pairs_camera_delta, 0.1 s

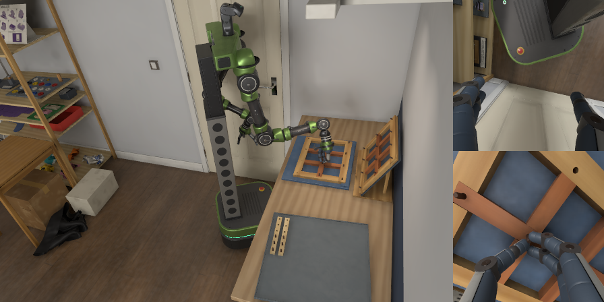R 594 57 2071, 5 75 66, -32 -61 73, 0, tips 0 -7 145, 12 9 147, -12 4 145. L 161 -63 2578, 20 79 58, -94 0 33, 126, tips 0 75 145, 12 -74 147, -12 -74 147. Base. Camera 2205, -13 -79 -60

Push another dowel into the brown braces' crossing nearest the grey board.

R: position x=+2 y=+6 z=+5 thumb thumb_x=+0 thumb_y=+5 thumb_z=-2 index index_x=+0 index_y=-11 index_z=-5 middle middle_x=+0 middle_y=+0 middle_z=+0 | L: position x=+0 y=+0 z=+0
